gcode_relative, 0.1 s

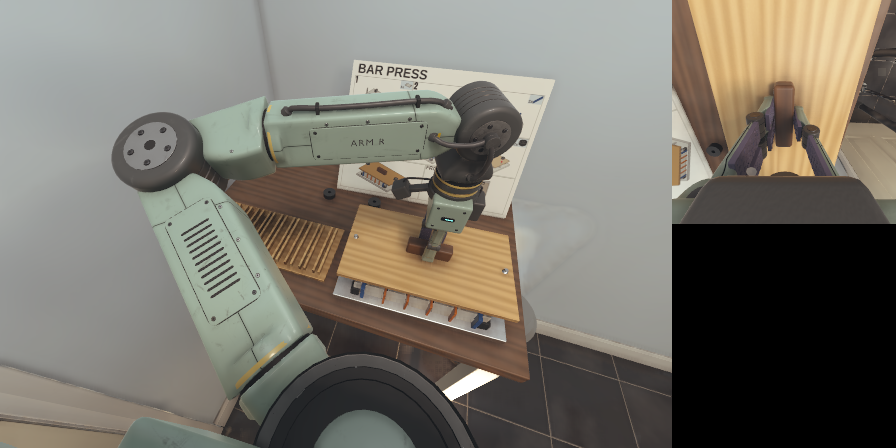R 561 -79 931, 0 -3 -100, -100 5 0, 22. Base. Head 14 50. Camera 232 18 1344, 63 15 -76, 24 -97 0

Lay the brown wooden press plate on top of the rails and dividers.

G91 G1 X0.0 Y0.0 Z-2.7 A0.0 B0.0 C0.0 S12.0
